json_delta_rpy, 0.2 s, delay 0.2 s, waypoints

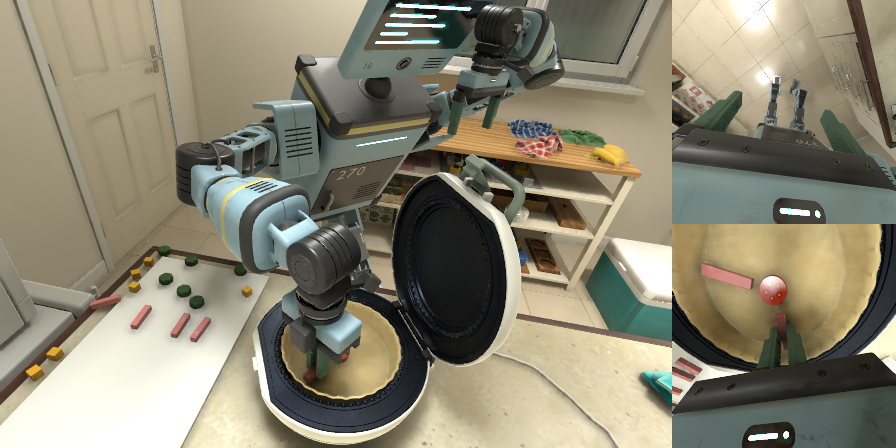R 595 -437 76, 1 1 -100, 96 27 1, 11. L 352 100 311, 0 0 -100, 0 -100 0, 110. Base. Camera 896 -635 571, -69 48 -55, 53 84 7

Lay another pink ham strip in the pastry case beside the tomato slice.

{"right": {"position": {"x": -1.0, "y": -0.1, "z": -9.4}, "grip": 0.08}, "left": {"position": {"x": -0.1, "y": 0.1, "z": 0.0}}, "base": {"forward": 0.0, "left": -0.1, "turn_left": 0.0}}
